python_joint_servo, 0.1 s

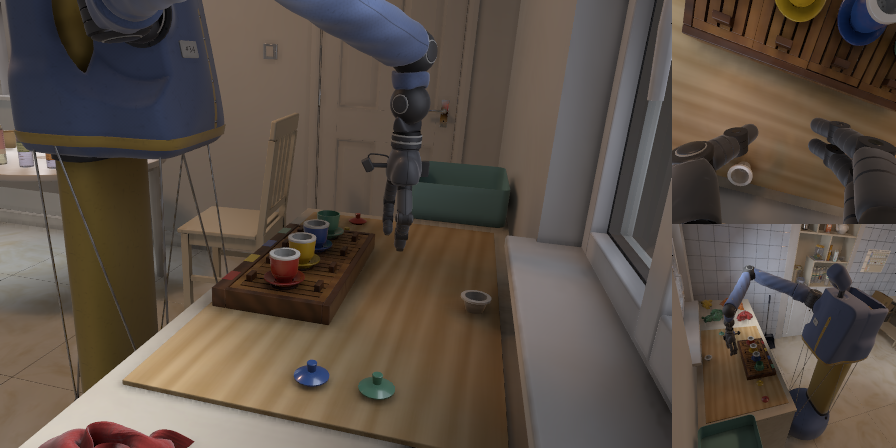R joints 103 47 -116 109 -71 4 50, 716 -298 134, -1 1 -100, -18 98 1, 67, tips 0 -46 177, 15 44 178, -15 45 178. Torso joints 754. Base. Camera 761 -1348 475, -16 94 -30, 98 18 4
arm.servo_j([1.790, 0.817, -2.030, 1.894, -1.241, 0.061, 0.865])
arm.gripper.move(0.067)
arm.move_thumb(0.000, -0.046, 0.177)
arm.move_index(0.015, 0.044, 0.178)
arm.move_middle(-0.015, 0.045, 0.178)
torso.move(0.754)
base.move(0.000, 0.000, 0.000)

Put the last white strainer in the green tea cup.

arm.servo_j([1.773, 0.788, -2.036, 1.765, -1.228, 0.080, 0.771])
arm.gripper.move(0.068)
